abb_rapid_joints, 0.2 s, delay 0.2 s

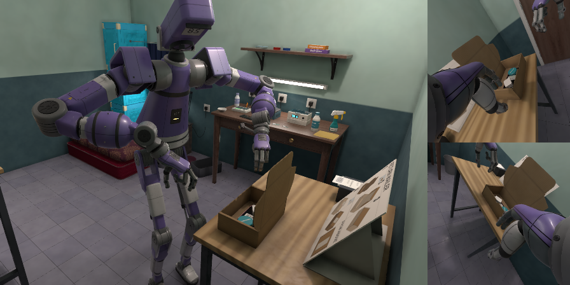R joints 44 71 -52 134 56 -49 10, 345 -168 931, -1 0 -100, 65 76 -1, 64, tips 15 7 124, 24 86 125, 7 86 125, -10 40 66. L joints 49 76 -64 127 38 -24 28, 396 178 930, 20 -17 -96, -73 64 -26, 44, tips 15 -17 125, 24 -76 125, 6 -76 125, -10 -40 66. Torso joints 493. Base. Camera 1042 -592 1429, -72 59 -38, 62 78 5
T_ROB_R: MoveAbsJ [44.3,71.5,-51.7,133.5,56.0,-48.9,10.0], vmax, fine, tool0;
T_ROB_R: g_MoveTo 63.6;
T_ROB_R: Set_thumb [15.2,7.4,124.4];
T_ROB_R: Set_index [24.1,86.0,125.4];
T_ROB_R: Set_middle [6.6,85.8,125.0];
T_ROB_R: Set_ring [-9.9,40.3,65.8];
T_ROB_L: MoveAbsJ [49.5,76.0,-64.0,127.3,37.7,-23.7,28.0], vmax, fine, tool0;
T_ROB_L: g_MoveTo 44.0;
T_ROB_L: Set_thumb [15.0,-17.4,124.5];
T_ROB_L: Set_index [23.7,-76.5,125.2];
T_ROB_L: Set_middle [6.4,-76.3,125.0];
T_ROB_L: Set_ring [-10.0,-40.4,65.7];
Set_torso [492.8];
Set_base [0.0,0.0,0.0];

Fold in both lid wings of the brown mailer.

T_ROB_R: MoveAbsJ [46.1,69.7,-50.4,128.7,62.3,-47.3,9.1], vmax, fine, tool0;
T_ROB_R: g_MoveTo 57.3;
T_ROB_R: Set_thumb [15.2,13.3,124.4];
T_ROB_R: Set_index [23.1,83.0,125.4];
T_ROB_R: Set_middle [6.6,82.8,125.0];
T_ROB_R: Set_ring [-9.9,40.4,64.8];
T_ROB_L: MoveAbsJ [48.3,76.4,-61.9,125.4,38.8,-21.5,33.5], vmax, fine, tool0;
T_ROB_L: g_MoveTo 40.8;
T_ROB_L: Set_thumb [15.0,-19.4,124.5];
T_ROB_L: Set_index [23.7,-74.5,125.2];
T_ROB_L: Set_middle [6.4,-74.3,125.0];
T_ROB_L: Set_ring [-10.0,-40.5,65.5];
Set_base [-0.2,-0.1,0.0];
